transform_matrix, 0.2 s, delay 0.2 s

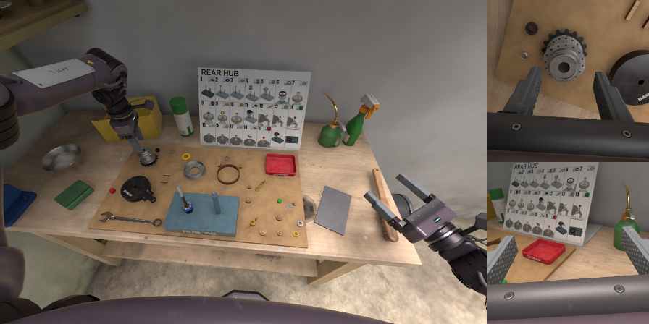R 418 -336 207, 86 52 0, 52 -86 0, 110. L 602 420 122, -1 0 -100, -95 -31 1, 54. Base. Camera 132 5 629, 63 5 -78, 8 -100 0
right matrix: 0.002 0.518 0.855 0.418 -0.003 -0.855 0.518 -0.336 1.000 -0.004 0.000 0.207; gripper: 0.110
left matrix: 0.315 -0.949 -0.006 0.602 -0.949 -0.315 -0.001 0.420 -0.001 0.006 -1.000 0.122; gripper: 0.054
base: 0.000 0.000 0.000

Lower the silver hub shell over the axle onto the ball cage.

right matrix: 0.000 0.518 0.855 0.418 -0.004 -0.855 0.518 -0.336 1.000 -0.003 0.002 0.207
left matrix: 0.311 -0.950 -0.002 0.604 -0.950 -0.311 0.001 0.422 -0.002 0.001 -1.000 0.122
